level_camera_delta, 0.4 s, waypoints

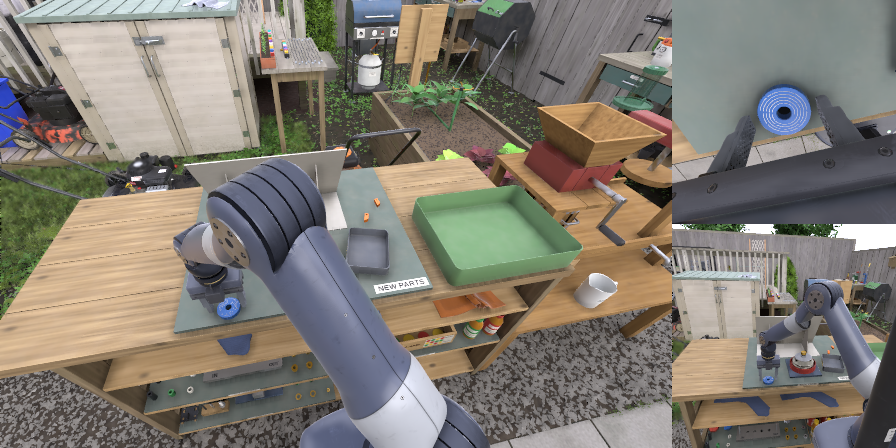R -269 652 384, 0 100 0, 98 0 21, 67. Base. Camera 690, 0 70 72, 100 0 0

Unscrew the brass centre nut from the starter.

R522426515500554500475 B500500500
